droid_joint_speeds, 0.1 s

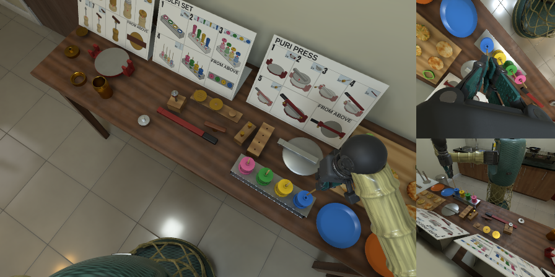R joints 109 103 100 127 -76 -115 33, 390 -575 262, 0 0 -100, 12 99 0, 4. Torso joints 557. Base. Camera 207 -256 1043, 38 1 -93, -1 -100 -1

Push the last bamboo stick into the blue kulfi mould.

[-0.01, 0.06, -0.04, 0.04, -0.04, 0.04, -0.04, 1.00, 0.000, 0.000, 0.000, 0.00]
